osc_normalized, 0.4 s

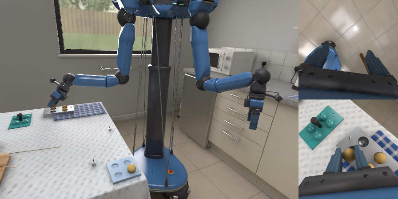R 212 -676 84, -3 -63 -78, -100 6 0, 33. L 420 468 156, 8 4 -100, 94 -35 6, 94. Base. Camera 1206 16 526, -94 -6 -34, -8 100 5

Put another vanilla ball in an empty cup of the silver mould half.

[-0.060, -0.067, -0.021, -0.003, 0.008, -0.044, 0.33, 0.000, 0.000, 0.000, 0.000, 0.000, 0.000, -1.00, 0.000, 0.000, 0.000]
